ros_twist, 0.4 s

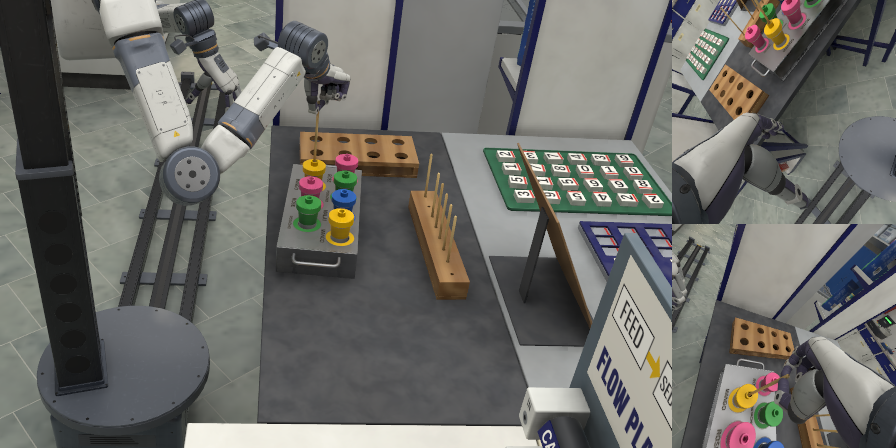R 450 -192 249, 5 5 -100, 70 71 7, 0, tips 18 38 106, 19 53 108, 7 45 63, -11 43 56, -22 42 51. L 266 83 130, -23 18 -96, -78 55 29, 96, tips 15 12 123, 21 -106 124, 4 -106 125, -13 -107 122, -28 -104 102. Base. Camera 1 -1544 953, 29 77 -57, 95 -30 7

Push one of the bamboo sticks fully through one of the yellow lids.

right_twist: {linear: {x: 0.000, y: 0.001, z: -0.011}, angular: {x: 0.00, y: 0.00, z: 0.00}}
right_gripper: {position: 0.000}
right_thumb: {thumb_x: 0.005, thumb_y: 0.027, thumb_z: -0.027}
right_index: {index_x: 0.008, index_y: -0.023, index_z: -0.027}
right_middle: {middle_x: 0.000, middle_y: 0.000, middle_z: 0.000}
right_ring: {ring_x: 0.000, ring_y: 0.000, ring_z: 0.000}
right_little: {little_x: 0.000, little_y: 0.000, little_z: 0.000}
left_twist: {linear: {x: 0.000, y: 0.000, z: 0.000}, angular: {x: 0.00, y: 0.00, z: 0.00}}
left_gripper: {position: 0.096}
left_thumb: {thumb_x: 0.000, thumb_y: 0.000, thumb_z: 0.000}
left_index: {index_x: 0.000, index_y: 0.000, index_z: 0.000}
left_middle: {middle_x: 0.000, middle_y: 0.000, middle_z: 0.000}
left_ring: {ring_x: 0.000, ring_y: 0.000, ring_z: 0.000}
left_little: {little_x: 0.000, little_y: 0.000, little_z: 0.000}
cmd_vel: {linear: {x: 0.000, y: 0.000}, angular: {z: 0.000}}
